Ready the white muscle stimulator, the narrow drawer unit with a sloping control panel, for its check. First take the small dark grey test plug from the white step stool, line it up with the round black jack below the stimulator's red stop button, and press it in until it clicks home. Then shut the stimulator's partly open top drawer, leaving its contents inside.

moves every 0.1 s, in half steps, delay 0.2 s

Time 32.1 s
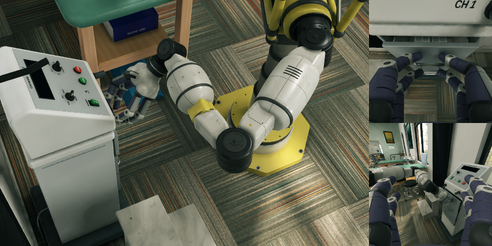C556 R508811636499507400400500501201t529383735i529616735m471616735r471384735e540884803 L458910538437571469456500590045t529535735i529464735m471465735r471535734e563848459

L487498494
L489498496
L489498496
L489498496
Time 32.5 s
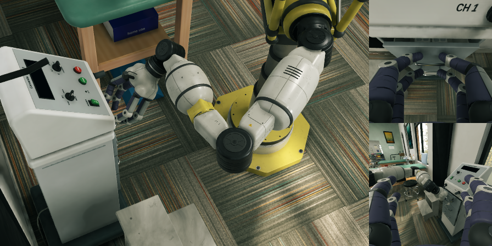C556 R508811636499507400400500501201t529383735i529616735m471616735r471384735e540884803 L457910537437571469456500590045t529536735i529465735m471465735r471535734e563848459

L489498496i500499500
L489498496
L487498494
L485498493t501501500
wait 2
L498498499
L513496506t501508501i500492501m500493500r500507500e500492500
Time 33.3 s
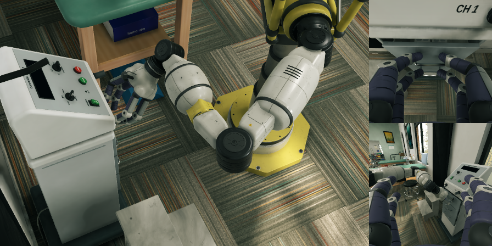C556 R508811636499507400400500501201t529383735i529616735m471616735r471384735e540884803 L456910537437571469456500590046t529536734i529464734m471465735r471535734e563848459

L538494518t501522501i500478501m500481500r500519501
L561490530t500526500i500473500m500474500r500526501
L575486538t499517499i500482499r500520500
L577480539i500492499
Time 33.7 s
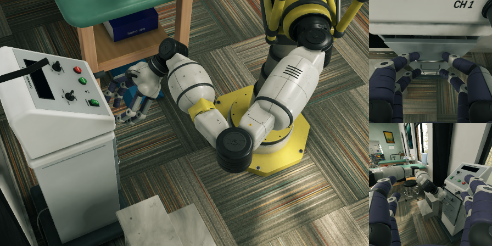C556 R508811636499507400400500501201t529383735i529616735m471616735r471384735e540884802 L463909541436571469456500590086t530557735i529445735m471447735r471552735e564848458

L578472540
L575464538
L565464532e475484518
L552470526e474468517
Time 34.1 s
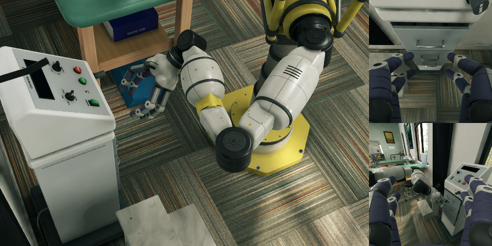C556 R508811636499507400400500501201t529383735i529616735m471616735r471384735e540884802 L481902550435570470457499590100t529563734i529437734m471438735r471563735e562847460

L535478519e475464518
L522484513e481468512
L510492503
hold
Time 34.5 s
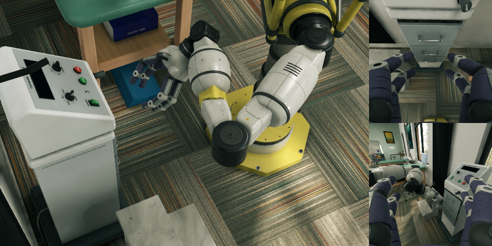C556 R508811636499507400400500501201t529383735i529616735m471616735r471384735e540884803 L488898553436570469457500590100t529563734i529437734m471437735r471563735e559841462

hold
hold
hold
hold
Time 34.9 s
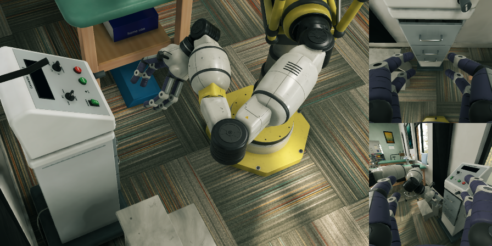C556 R508811636499507400400500501201t529383735i529616735m471616735r471384735e540884803 L488897553436571469456500590100t529563734i529437734m471437735r471563735e558841462

hold
hold
hold
hold
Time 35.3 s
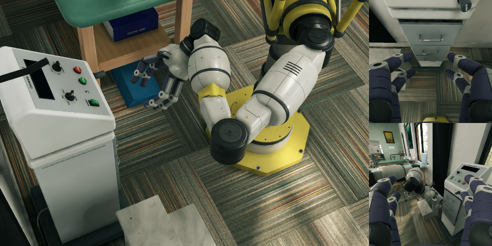C556 R508811636499507400400500501201t529383735i529616735m471616735r471384735e540884803 L488897553437571469456500590100t529563734i529437734m471437735r471563735e558841462

hold
hold
hold
hold
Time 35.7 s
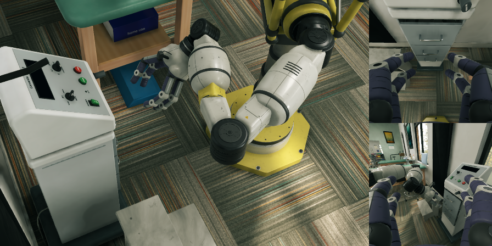C556 R508811636499507400400500501201t529383735i529616735m471616735r471384735e540884803 L488897553437571469456500590100t529563734i529437734m471437735r471563735e558841462

done
